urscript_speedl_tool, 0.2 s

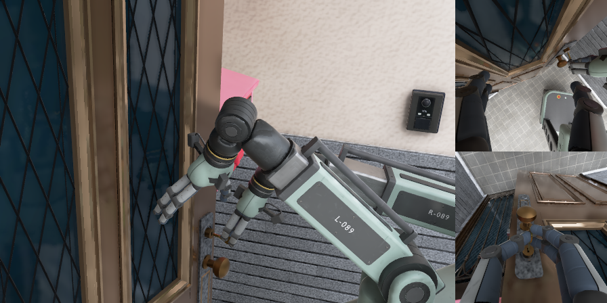R 38 694 1170, -39 91 9, -38 -8 -92, 0, tips 0 -7 143, 12 7 146, -12 5 146. L -43 514 989, -29 87 39, 81 1 58, 126, tips 0 75 145, 12 -74 147, -12 -74 147. Camera 1746, 2 37 93, 100 -5 0

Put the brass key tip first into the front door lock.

speedl(in_tool([-0.015, -0.001, 0.007, 0.00, 0.00, 0.00]), a=5) # right
rq_move(255) # right
set_thumb([0.000, 0.000, 0.000]) # right
set_index([0.000, 0.000, 0.000]) # right
set_middle([0.000, 0.000, 0.000]) # right
speedl(in_tool([0.000, 0.000, 0.000, 0.00, 0.00, 0.00]), a=5) # left
rq_move(0) # left
set_thumb([0.000, 0.000, 0.000]) # left
set_index([0.000, 0.000, 0.000]) # left
set_middle([0.000, 0.000, 0.000]) # left
